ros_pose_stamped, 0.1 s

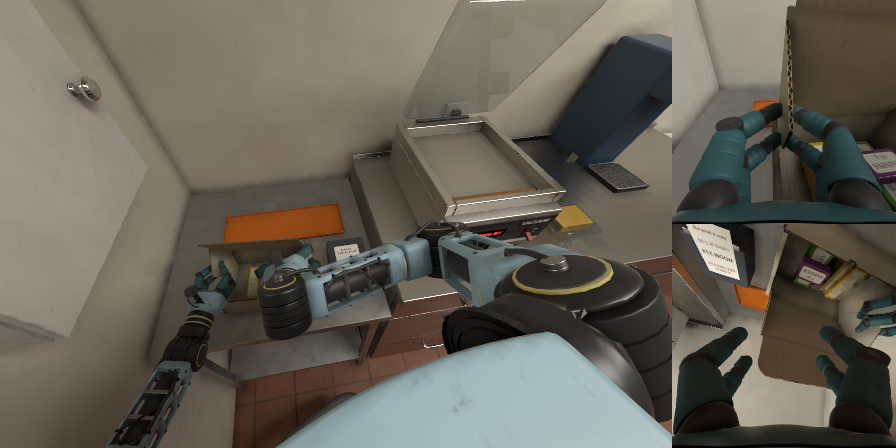R 420 -103 262, 68 -24 -69, 14 97 -20, 75, tips 18 -46 131, 19 46 131, -19 45 131, -19 -46 131. L 583 49 130, 84 -54 -9, -54 -84 3, 0, tips 19 5 130, 19 -7 130, -19 -8 129, -19 5 128. Base. Head -31 50. Camera 117 -40 753, 54 -33 -77, -52 -85 0
right_pose: {position: {x: 0.4198, y: -0.1031, z: 0.2615}, orientation: {x: 0.028, y: 0.918, z: -0.119, w: 0.376}}
right_gripper: {position: 0.0752}
right_thumb: {thumb_x: 0.0183, thumb_y: -0.0457, thumb_z: 0.1308}
right_index: {index_x: 0.0186, index_y: 0.0456, index_z: 0.1311}
right_middle: {middle_x: -0.0186, middle_y: 0.0455, middle_z: 0.1309}
right_ring: {ring_x: -0.0186, ring_y: -0.0456, ring_z: 0.1312}
left_pose: {position: {x: 0.5833, y: 0.0494, z: 0.1297}, orientation: {x: 0.710, y: -0.197, z: 0.645, w: 0.202}}
left_gripper: {position: 0.0000}
left_thumb: {thumb_x: 0.0185, thumb_y: 0.0054, thumb_z: 0.1296}
left_index: {index_x: 0.0186, index_y: -0.0069, index_z: 0.1299}
left_middle: {middle_x: -0.0186, middle_y: -0.0080, middle_z: 0.1291}
left_ring: {ring_x: -0.0186, ring_y: 0.0047, ring_z: 0.1280}
base: {forward: 0.0000, left: 0.0000, turn_left: 0.000}
head: {pan: -0.549, tilt: 0.881}

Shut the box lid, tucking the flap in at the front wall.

right_pose: {position: {x: 0.4251, y: -0.0924, z: 0.2874}, orientation: {x: -0.065, y: 0.932, z: -0.126, w: 0.335}}
right_gripper: {position: 0.0753}
right_thumb: {thumb_x: 0.0183, thumb_y: -0.0459, thumb_z: 0.1308}
right_index: {index_x: 0.0186, index_y: 0.0457, index_z: 0.1310}
right_middle: {middle_x: -0.0186, middle_y: 0.0457, middle_z: 0.1310}
right_ring: {ring_x: -0.0186, ring_y: -0.0454, ring_z: 0.1311}
left_pose: {position: {x: 0.5837, y: 0.0492, z: 0.1291}, orientation: {x: 0.711, y: -0.196, z: 0.644, w: 0.204}}
left_thumb: {thumb_x: 0.0185, thumb_y: -0.0188, thumb_z: 0.1136}
left_index: {index_x: 0.0186, index_y: 0.0290, index_z: 0.1026}
left_middle: {middle_x: -0.0186, middle_y: 0.0240, middle_z: 0.1061}
left_ring: {ring_x: -0.0186, ring_y: -0.0246, ring_z: 0.1056}
head: {pan: -0.547, tilt: 0.880}
